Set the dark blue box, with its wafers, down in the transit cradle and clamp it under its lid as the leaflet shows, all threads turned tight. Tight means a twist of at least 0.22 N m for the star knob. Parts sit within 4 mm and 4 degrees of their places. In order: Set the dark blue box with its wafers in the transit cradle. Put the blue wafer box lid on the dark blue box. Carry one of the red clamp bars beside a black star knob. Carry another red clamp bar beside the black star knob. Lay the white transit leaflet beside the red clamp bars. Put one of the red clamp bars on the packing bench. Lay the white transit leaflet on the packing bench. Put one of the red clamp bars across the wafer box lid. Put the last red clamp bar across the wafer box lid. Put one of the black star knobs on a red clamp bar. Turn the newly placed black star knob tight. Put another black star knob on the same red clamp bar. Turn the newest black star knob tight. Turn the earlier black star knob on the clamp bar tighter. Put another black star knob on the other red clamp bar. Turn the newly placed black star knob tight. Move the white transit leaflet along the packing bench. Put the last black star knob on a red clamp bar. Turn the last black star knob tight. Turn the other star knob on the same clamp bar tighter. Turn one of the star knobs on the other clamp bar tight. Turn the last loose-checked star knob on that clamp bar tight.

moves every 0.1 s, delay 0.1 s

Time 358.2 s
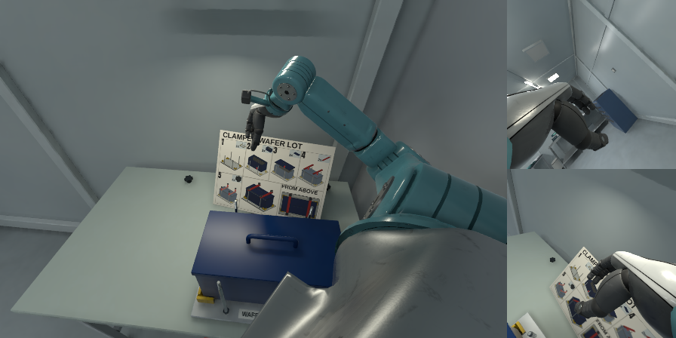C542 R499586376474596488486509599050t515514625i521579626m504579625e573574332 L369588240441574531566567465052t515487624i521419626m504420625e441611164 E450542

R528507522493517496500
R526507520493517496500
R524506519493517496500
R524507522494514497500
R523508526496511498500
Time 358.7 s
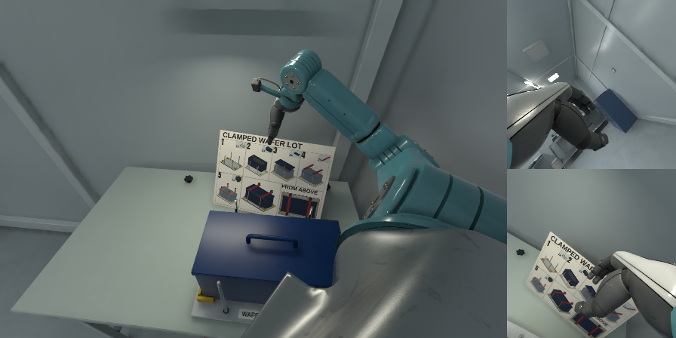C542 R513589387475595483518522596050t515514625i521579626m504579625e574571333 L369588240441574531566567465052t515487624i521419626m504420625e441611164 E450542

R519510534498506499500
R514511540
R509511541
R505510537
R502508529
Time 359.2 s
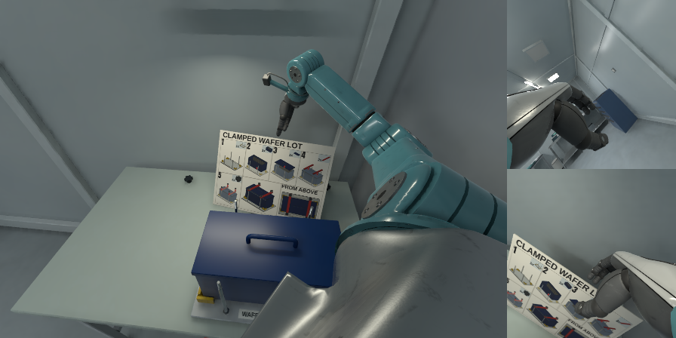C542 R521595406475595481525525593050t515514625i521579626m504579625e571567337 L369588240441574531566567465052t515487624i521419626m504420625e441611164 E450542

R501506521
R500503512
hold
hold
hold
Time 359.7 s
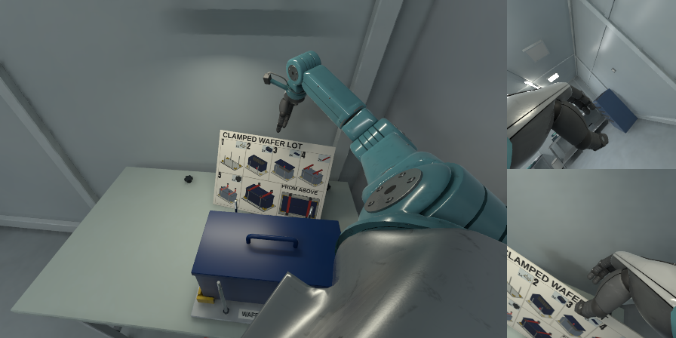C542 R521597414475595482525525594050t515514625i521579626m504579625e565566340 L369588240441574531566567465052t515487624i521419626m504420625e441611164 E450542

R498505499
R497511498t500502500i500498500m500497500
R496516498t500504500i500497500m500498500
R496518498t500502500i500498500m500498500
R495520497t500503500i500497500m500499500
